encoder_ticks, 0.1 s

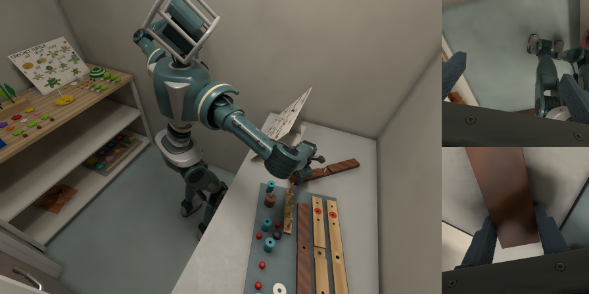R joints 91 95 -122 108 -102 59 37, 303 -489 18, 4 -1 -100, -35 -94 -1, 44. L joints 150 85 -115 125 -65 115 -136, 284 362 350, 1 0 -100, -1 -100 0, 110. Torso joints 432. Base. Camera -358 -762 865, 43 56 -71, 79 -61 0
3081,3127,660,3276,891,2715,2471,44,3753,3015,745,3469,1309,3360,500,110,432,0,0,2048

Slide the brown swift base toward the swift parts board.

3103,3132,640,3281,896,2728,2478,55,3753,3015,745,3468,1310,3360,500,110,432,0,0,2048
